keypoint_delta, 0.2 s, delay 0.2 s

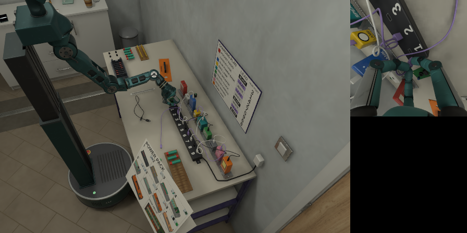R 12 1225 1136, 37 93 0, -68 27 68, 5, tips 0 -7 136, 13 8 153, -9 5 137. Base. Camera 1298, 1 77 64, 100 -1 0

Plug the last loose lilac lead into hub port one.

R506501485497501503504499496t500511492i499500500m515492486 B500500500
